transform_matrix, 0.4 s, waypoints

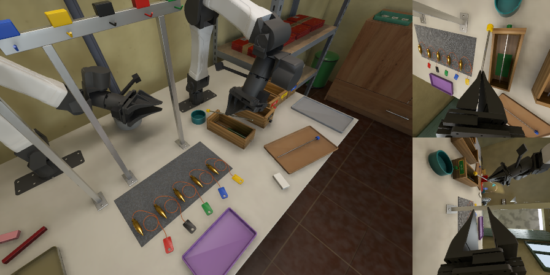R 157 82 918, 74 63 -22, 16 15 97, 26. L 321 246 908, -3 -40 -91, -3 92 -40, 3. Camera 650 -97 1301, -54 41 -74, 62 78 -2
right matrix: -0.650 0.161 0.743 0.157 0.760 0.155 0.631 0.082 -0.014 0.975 -0.223 0.918; gripper: 0.026
left matrix: -0.999 -0.033 -0.031 0.321 -0.018 0.915 -0.403 0.246 0.041 -0.402 -0.915 0.908; gripper: 0.003

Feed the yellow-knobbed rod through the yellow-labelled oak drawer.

right matrix: -0.656 0.158 0.738 0.157 0.754 0.165 0.636 0.082 -0.022 0.974 -0.227 0.918
left matrix: -0.925 -0.379 0.013 0.282 -0.313 0.746 -0.587 0.213 0.213 -0.548 -0.809 0.898; gripper: 0.000
